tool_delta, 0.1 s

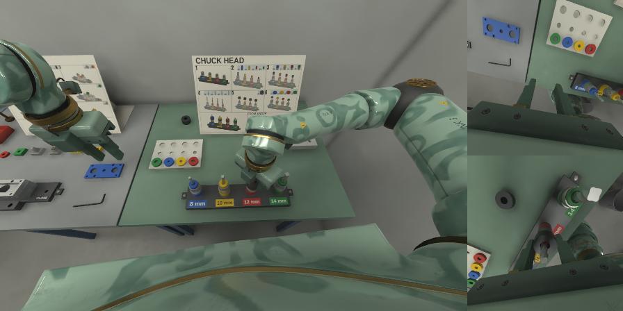R 59 434 189, 0 100 0, 72 0 -69, 41. L -312 325 214, 0 100 0, 100 0 6, 37. Base. Camera 542, 0 84 55, 100 0 0

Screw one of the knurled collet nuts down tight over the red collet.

R501500501500500557491 L500500500 B500500500
